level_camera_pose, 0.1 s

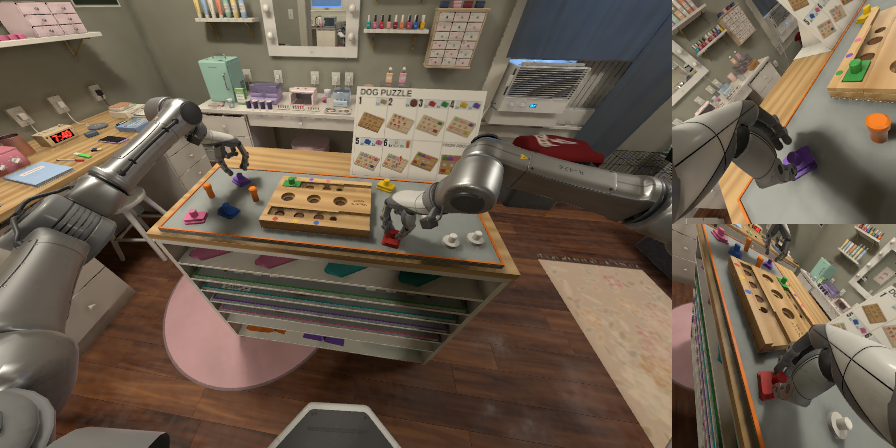R 149 420 400, -3 100 3, -57 -4 82, 14, tips 16 34 135, 26 64 136, 7 65 135, -11 44 71. L -337 400 673, 2 100 3, -64 4 -76, 31, tips 15 -27 134, 26 -74 135, 6 -74 135, -11 -43 72. Camera 1326, 0 70 71, 100 0 0
R537605350497600503443496582014t500500500i500500500m500500500r500500500 L416600418502600503436504424031t500500500i500500500m500500500r500500500

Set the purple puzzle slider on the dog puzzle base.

R537604350497600503443496582000t502515495i499496498m499493497r500500497 Lm500499500
